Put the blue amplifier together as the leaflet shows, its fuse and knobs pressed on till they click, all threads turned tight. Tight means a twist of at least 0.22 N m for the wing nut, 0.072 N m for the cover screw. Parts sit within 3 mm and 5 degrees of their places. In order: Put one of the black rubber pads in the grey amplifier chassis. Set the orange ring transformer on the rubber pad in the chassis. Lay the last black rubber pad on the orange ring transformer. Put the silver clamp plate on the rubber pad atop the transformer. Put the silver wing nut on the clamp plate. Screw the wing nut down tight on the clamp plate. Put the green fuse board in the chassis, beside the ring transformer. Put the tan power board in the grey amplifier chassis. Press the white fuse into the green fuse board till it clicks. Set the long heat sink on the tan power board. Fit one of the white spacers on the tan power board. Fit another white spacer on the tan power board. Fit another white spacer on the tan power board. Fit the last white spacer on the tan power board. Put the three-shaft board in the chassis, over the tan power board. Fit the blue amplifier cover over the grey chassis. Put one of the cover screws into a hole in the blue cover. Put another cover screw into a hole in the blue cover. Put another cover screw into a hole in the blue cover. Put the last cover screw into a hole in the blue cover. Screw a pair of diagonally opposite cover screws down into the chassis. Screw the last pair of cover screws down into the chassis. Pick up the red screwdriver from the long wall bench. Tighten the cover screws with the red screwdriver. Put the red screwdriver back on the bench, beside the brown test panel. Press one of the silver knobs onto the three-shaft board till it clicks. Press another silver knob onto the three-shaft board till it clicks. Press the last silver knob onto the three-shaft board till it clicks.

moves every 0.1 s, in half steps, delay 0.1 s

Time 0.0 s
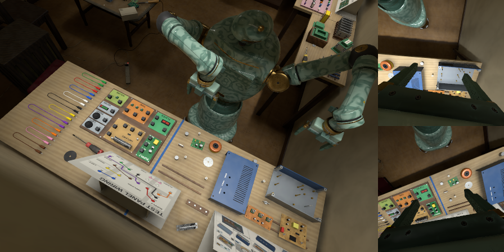C563 R529682371500600500581500442110e491637431 L652691331501600501582500442110e683627395

hold
R502496502 L500496502
R502486502e503488505 L502486502e502488502
R502474502e509474508 L502476502e504476503
R501464504e512464510 L501466504e506466501
R501456504e514458511 L501458504e506460501
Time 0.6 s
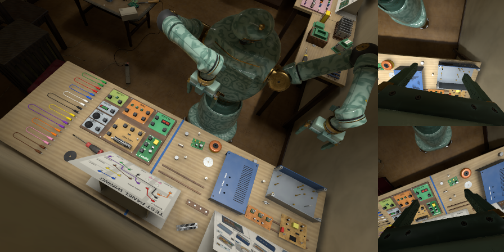C563 R529678371500600500581500442110e493632432 L652688331501600501582500442110e683622396

R502448502498500502500e518454511 L502448502498500502500e506456503
R502448502e518452511 L502446500e504456503
R502454502e517456509 L502452502e504458499
R500458500e515460507 L500458502e505458497
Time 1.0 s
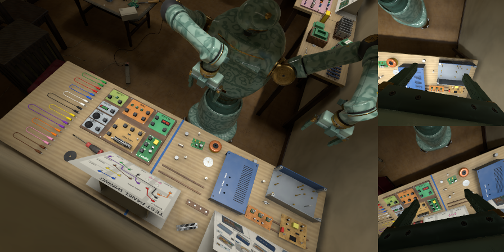C563 R529667371499600499581500442110e496622435 L652677332500600500582500442110e684613397

R500458500e515460507 L500460500e505458497
R500458500e515458507 L500458500500500500500e505458497
R500460502e513460506 L500458502e505460495
R500458502e513460506 L500458502e505460497
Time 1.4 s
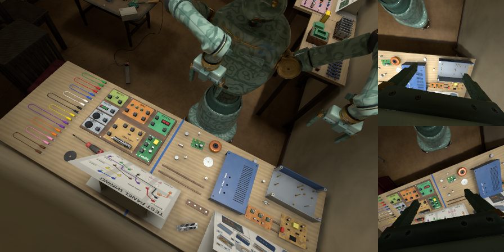C563 R529658371499600499581500442110e499613436 L652668332500600500582500442110e685604396

R500460500e513462504 L500460500e505460497
R500458500e513460504 L500458500e505460497
R500458500500500500500e513458504 L500458500e505460497
R500458500e513458504 L500458502e503458496
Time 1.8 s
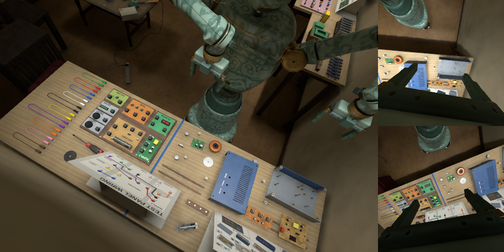C563 R529649371499600499581500442110e502604437 L652659332500600500582500442110e686595395

R500456500e513458504 L500456500e502458498
R500458500e511460504 L500458500500500500500e503460496
R500460500e511460504 L498458500e503460496
R498458500e511460504 L498458500e503460496
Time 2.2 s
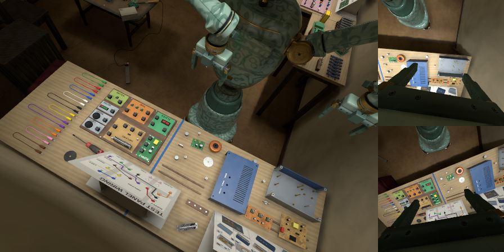C563 R529640371499600500581500442110e505595438 L652650332500600500582500442110e687586395

R498458500e511460504 L500460500e503460496
R500462500e510462502 L500460502500500500500e503460496
R500466500500500498500e508464501 L500464502e505462495
R500474500e504470501 L500474500e505470493
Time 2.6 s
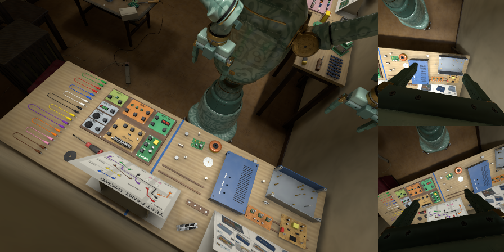C563 R529632371500600500581500442110e507587439 L652641332501600500582500442110e687577394

R498486500500500500500e502482500 L500486498e503482494
L498494500500500500500e501496496
hold
hold
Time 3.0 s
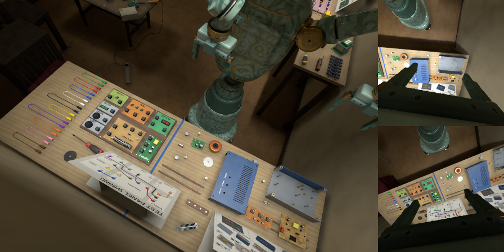C563 R529630371500600500581500442110e507585439 L652639331501600501582500442110e688575393

hold
L502498502
hold
R504502499500500498500
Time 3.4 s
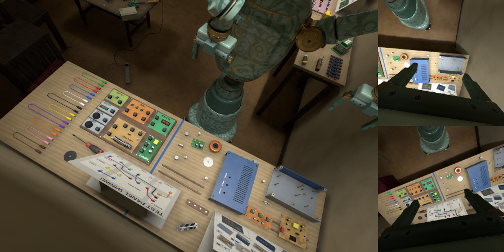C563 R529629371500600500581500442110e507585439 L652639331501600500582500442110e688575393

R513506498499502492500
R523512496498504486500
R532518493497506479500e486514498
R542522491497510471500e482518497
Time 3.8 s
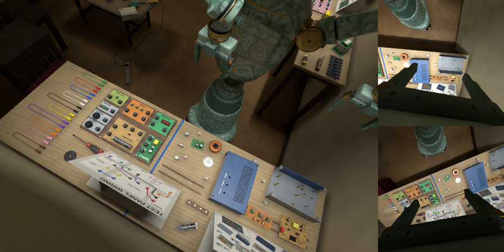C563 R532632370507600499580494440110e506587438 L652639331501600501582500442110e688575393

R554522491498514463500e476528496
R567520489500518455500e472536495
R575514488501524447500e466542496
R581502488507530438500e464550496
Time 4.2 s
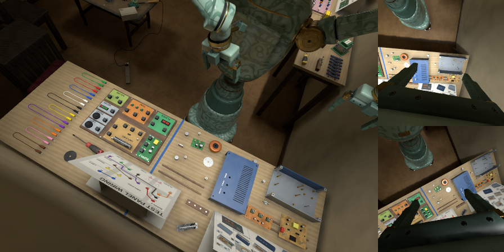C563 R545636367535594496567472432110e500594437 L652639331501600501582500442110e688575393

R585488488512536431500e462556498
R584470486519542424500e462560500
R574452484529546416500e458564507
R556434479540550407500e458574509
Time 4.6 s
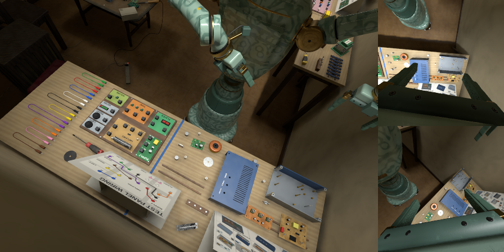C563 R562633364574566489526456414110e493606436 L652639331501600501582500442110e688575393

R533422471551554401500e457582513
R502416462562554397500e461582516
R469418454575552393500e464586520
R436430446584548389500e467590525
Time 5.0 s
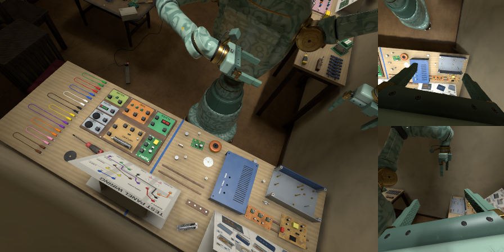C563 R567617357594511469469498405110e485623439 L652639331501600501582500442110e688575393

R406454443593544384500
R382486441599538381500
R367524447602534379500
R363564458602530377500
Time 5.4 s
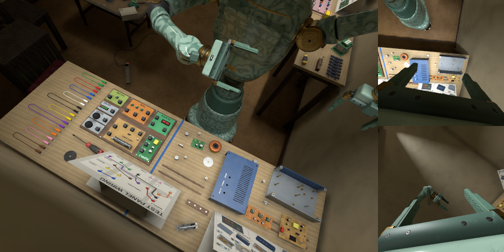C563 R546610345569473433480582446110e479640447 L652639331501600501582500442110e688575393

R369600473602526377500
R382634492603524382500
R390670514601528394500
R390702538601536410500e480542572
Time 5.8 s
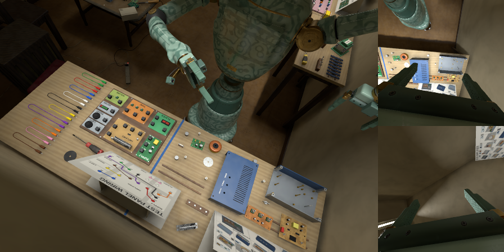C563 R520633341533491406556582512110e476657459 L652639331501600501582500442110e688575393

R389720566600544426500e473518576
R394718596596548437500e475506577
R406706622593552445500
R421684643587554452500
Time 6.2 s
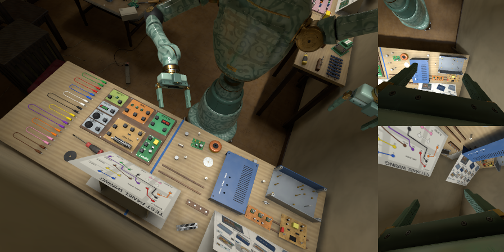C563 R497679357512547412594523525110e471660476 L651639331501600501582500442110e688575393

R435660655580556461500
R444636661574554468500
R454612663569552475500
R463588656562548482500e496492550
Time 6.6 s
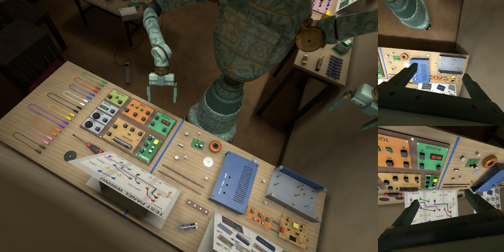C563 R484711390502585448599490487110e468658490 L652639331501600501582500442110e688575393

R471568645555542487500e498494544
R478550628548536490500e498492538
R483536613542530493500e499490530
R488526591533524496500e500492524
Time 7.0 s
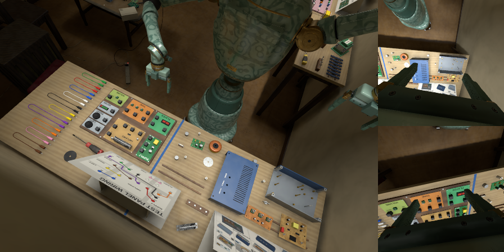C563 R478724419500598482589492454110e468656499 L652639331501600501582500442110e688575393

R492516570527518498500e499494518
R496510550518512499500
R497504528510508500500
R498502512
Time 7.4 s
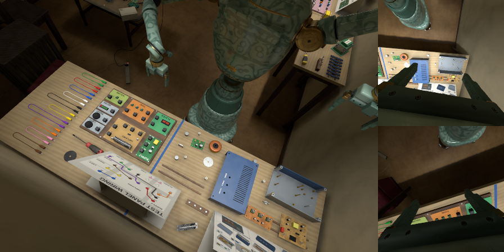C563 R477727433500600499582499443110e468655503 L652639331501600501582500442110e688576393

R499500504502500500500
hold
hold
hold
L504504499500498500500
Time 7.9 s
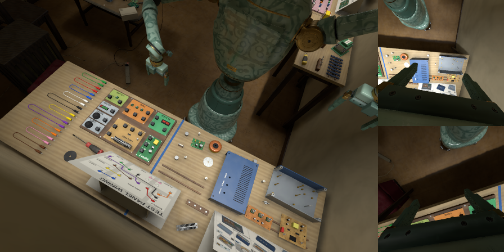C563 R477728434500600500582500443110e468655503 L652639331501600501582500442110e688576393

L515516496502494500500
L527532495502488502500e526528490
L538552490504482503500e541546487
L544572489504478503500e544560481
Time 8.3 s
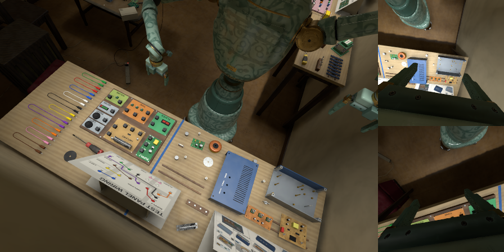C563 R477728434500600500582500443110e468655502 L657646330499600502586502449110e693581391

L544594491506474501500e546576478
R500500500 L535614496508474501500e545592473
L520632499510476502500e540604468
L500646502510478500500e529616460
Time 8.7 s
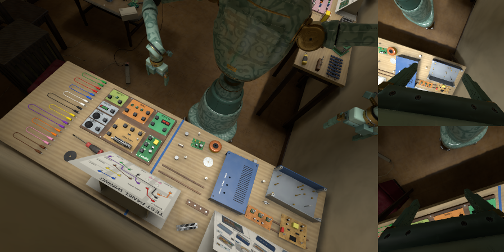C563 R477728434500600500582500443110e468655502 L664670329497600508594506466110e702600386

L475652506509482497500e514622454
L447654511509488495500e497626449
Re500498500 L422646517505494495500e479624446
L403632520501500496500e464616447
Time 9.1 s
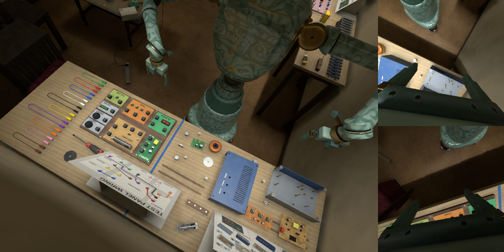C563 R477728433500600500582500443110e468655503 L654702331498599514597505476110e702627375

L387614521496504497500e448606448
L378598524492508497500e437592451
L378576524490510498500e431574454
L382558524488512500500e430558460
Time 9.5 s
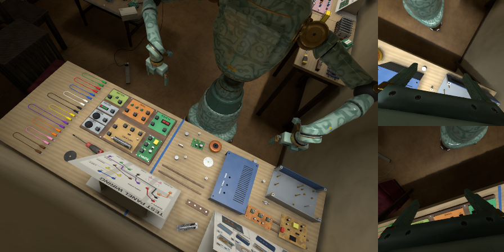C563 R477728433500600500582500443110e468655502 L629724336501599510596502471110e689647364

L395542523486512502500e434546468
L411528519487510502500e443534476
L432518517489508502500e456524482
L456510511493506503500e471514489
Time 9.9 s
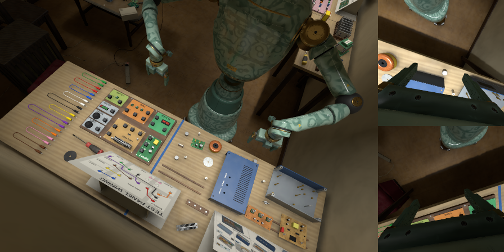C563 R477728434500600500582500443110e468655502 L610731340501600502593500464110e676655358

L479504506
L493500503498500502500
hold
hold
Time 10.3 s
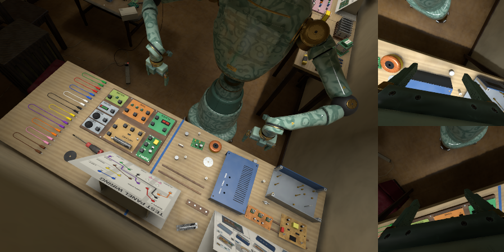C563 R477728434500600500582500443110e468655502 L607731341500600500593500463110e674656357

hold
hold
B502499499
B504497498
B505496496
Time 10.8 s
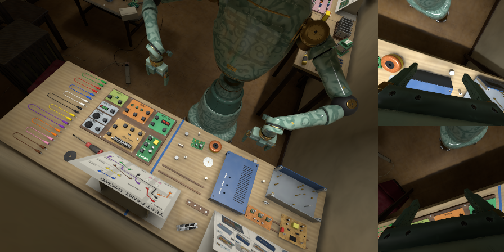C563 R476728434500600500582500442110e467655502 L606731340500600500593500462110e673656357

B507495495
L502498500 B509493494
B511492493
B513491491
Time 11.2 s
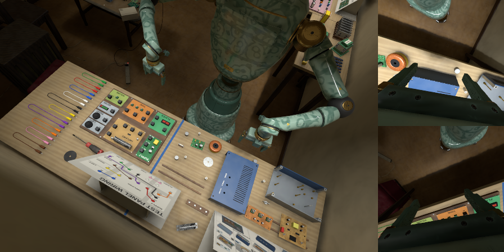C563 R471728434500600500581500441110e463655503 L599731339500600500592500461110e667656354

B515489490
B516488489
B518487488
B520486487
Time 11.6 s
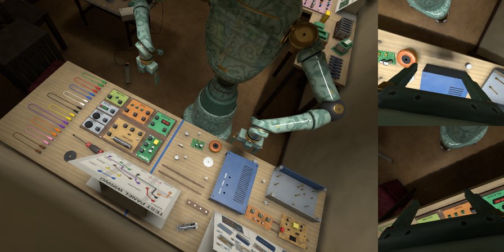C563 R462728436500600500579500438110e457655505 L587731336500600500591500458110e655656349

B521485486
B522483484
B524482483
B525481483
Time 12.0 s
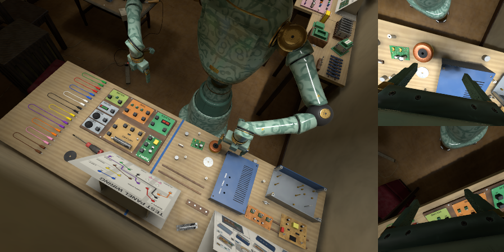C563 R449728439500600500576500435110e447655508 L569731333500600500589500454110e638656343

B526481483
L500500500 B527480482
B529479481
B530478480
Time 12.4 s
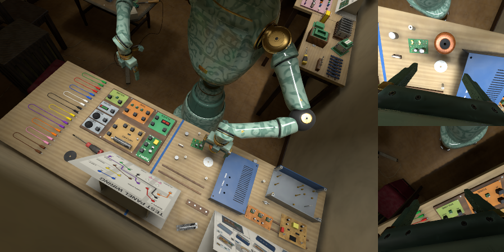C563 R434728442500600500572500431110e436655512 L548731330500600500586500449110e617656337

B530477479
B530477479
B531477479
B532477479
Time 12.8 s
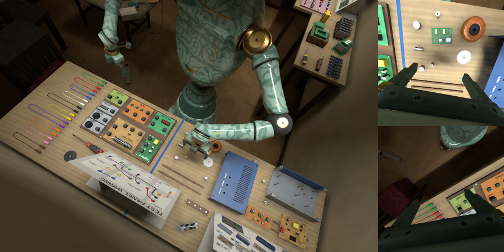C563 R417728448500600500568500426110e423655517 L524731329500600500583500444110e594656331

B532476478
B532476478
B532476478
B532476478
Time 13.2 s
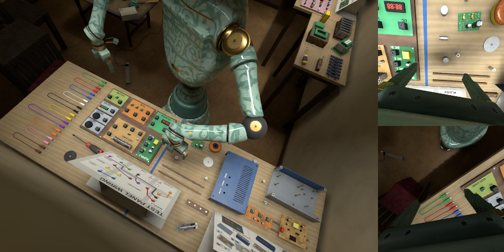C563 R399728455500600500563500422110e410655523 L498731329500600500579500438110e568656326

B532476478
B532476478
B532476479
B531477479
